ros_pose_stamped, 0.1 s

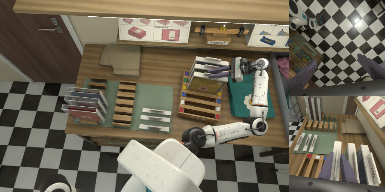R 188 -635 294, 67 39 -63, 50 -87 0, 22. L 259 529 332, 8 -6 -100, -6 100 -6, 128. Base. Camera 109 22 1253, 26 -29 -92, -74 -67 -1
right_pose: {position: {x: 0.1883, y: -0.6351, z: 0.2945}, orientation: {x: -0.872, y: -0.231, z: -0.416, w: 0.111}}
right_gripper: {position: 0.0219}
left_pose: {position: {x: 0.2593, y: 0.5286, z: 0.3319}, orientation: {x: -0.034, y: 0.998, z: -0.030, w: 0.040}}
left_gripper: {position: 0.1280}
base: {forward: 0.0000, left: 0.0000, turn_left: 0.000}

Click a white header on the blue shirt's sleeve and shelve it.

right_pose: {position: {x: 0.2112, y: -0.6140, z: 0.3137}, orientation: {x: -0.873, y: -0.234, z: -0.414, w: 0.111}}
left_pose: {position: {x: 0.2594, y: 0.5287, z: 0.3318}, orientation: {x: -0.034, y: 0.998, z: -0.030, w: 0.040}}
